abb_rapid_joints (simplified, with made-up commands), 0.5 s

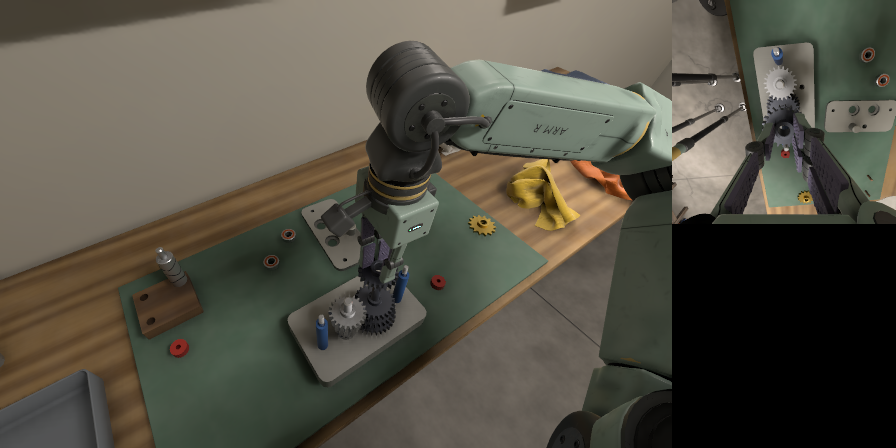R joints 64 111 -58 122 -55 103 -15, 551 26 1039, 0 0 -100, 99 -11 1, 22. Torso joints 618. Base. Camera 369 227 1421, 54 -37 -75, -55 -83 1
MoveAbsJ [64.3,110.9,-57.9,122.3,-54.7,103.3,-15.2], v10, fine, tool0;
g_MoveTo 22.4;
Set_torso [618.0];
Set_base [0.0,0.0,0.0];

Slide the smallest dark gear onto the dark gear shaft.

MoveAbsJ [64.8,109.4,-59.7,124.6,-56.3,101.9,-14.8], v50, fine, tool0;
g_MoveTo 12.4;
Set_base [-0.2,-0.2,0.0];
